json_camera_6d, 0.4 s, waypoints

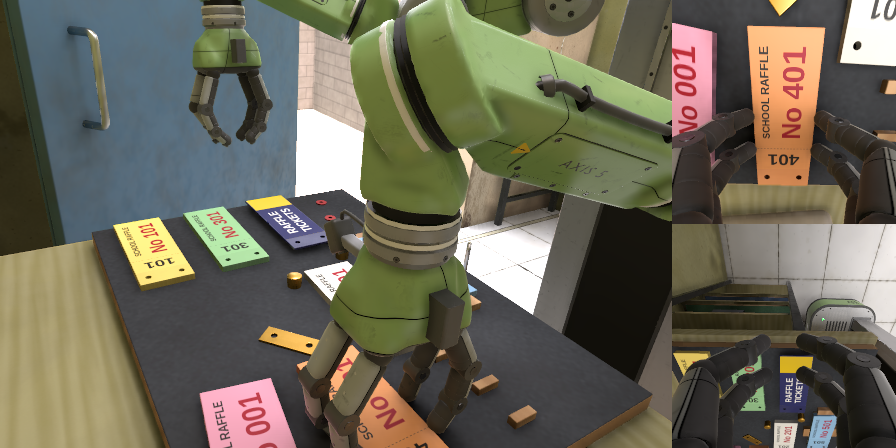R -155 -136 772, 2 95 32, 83 -19 52, 23, tips 18 -20 147, 18 20 147, -18 20 147, -18 -20 147. L 39 149 392, -5 90 43, 86 -18 48, 56, tips 18 36 147, 18 -36 147, -18 -36 147, -18 36 147. Base. Camera 1235, 6 -90 -43
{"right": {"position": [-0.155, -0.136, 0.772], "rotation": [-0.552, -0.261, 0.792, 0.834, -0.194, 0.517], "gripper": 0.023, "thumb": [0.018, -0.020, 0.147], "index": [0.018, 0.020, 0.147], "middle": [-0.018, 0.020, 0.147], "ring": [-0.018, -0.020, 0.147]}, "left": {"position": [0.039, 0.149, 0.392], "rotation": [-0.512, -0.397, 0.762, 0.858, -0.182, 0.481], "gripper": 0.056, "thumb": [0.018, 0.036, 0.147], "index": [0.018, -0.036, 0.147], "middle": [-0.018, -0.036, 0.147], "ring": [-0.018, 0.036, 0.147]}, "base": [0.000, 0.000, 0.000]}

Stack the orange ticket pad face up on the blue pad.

{"right": {"position": [-0.156, -0.136, 0.772], "rotation": [-0.552, -0.261, 0.792, 0.834, -0.194, 0.517], "gripper": 0.023, "thumb": [0.018, -0.020, 0.147], "index": [0.018, 0.020, 0.147], "middle": [-0.018, 0.020, 0.147], "ring": [-0.018, -0.020, 0.147]}, "left": {"position": [0.038, 0.149, 0.391], "rotation": [-0.499, -0.400, 0.769, 0.865, -0.174, 0.471], "gripper": 0.027, "thumb": [0.018, 0.021, 0.143], "index": [0.018, -0.015, 0.142], "middle": [-0.018, -0.015, 0.142], "ring": [-0.018, 0.014, 0.142]}, "base": [0.000, 0.000, 0.000]}
